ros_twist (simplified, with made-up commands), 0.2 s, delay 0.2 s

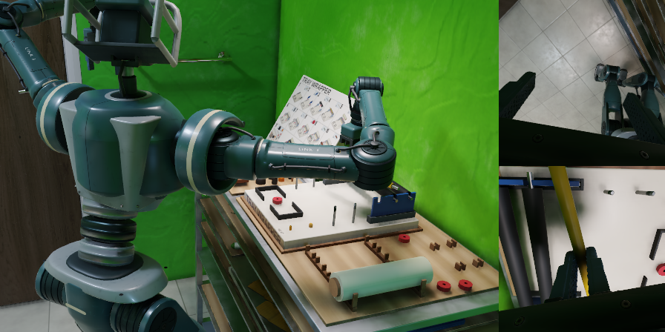R 418 -415 158, 0 0 -100, -90 44 1, 13. L 356 412 328, 0 0 -100, 0 -100 0, 110. Base. Camera -768 -771 640, 80 46 -37, 51 -86 3

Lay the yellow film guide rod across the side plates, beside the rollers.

right_twist: {linear: {x: 0.074, y: 0.035, z: -0.086}, angular: {x: 0.02, y: -0.03, z: -0.41}}
right_gripper: {position: 0.000}
left_twist: {linear: {x: 0.000, y: 0.000, z: 0.000}, angular: {x: 0.00, y: 0.00, z: 0.00}}
left_gripper: {position: 0.110}
cmd_vel: {linear: {x: 0.000, y: 0.000}, angular: {z: 0.00}}
